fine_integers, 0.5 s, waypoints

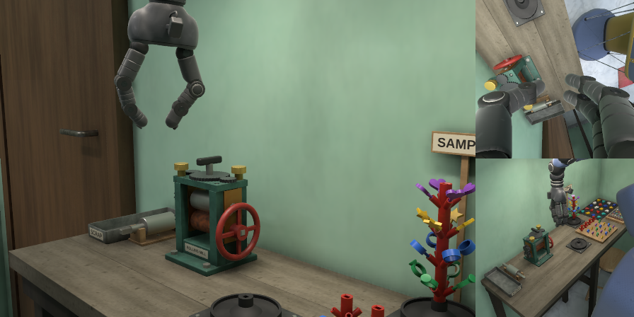R 568 -59 1113, -8 11 -99, -96 25 11, 31, tips 0 -27 176, 15 26 178, -15 26 178. Camera 223 -845 1172, 53 83 -15, 84 -54 -1
56819,-5939,111310,-19035,24847,2183,3075,0,-2742,17624,1517,2583,17772,-1517,2584,17772

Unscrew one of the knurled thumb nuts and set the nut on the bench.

56775,-6461,111471,-19088,25105,1163,3116,0,-2710,17595,1517,2577,17757,-1517,2577,17757
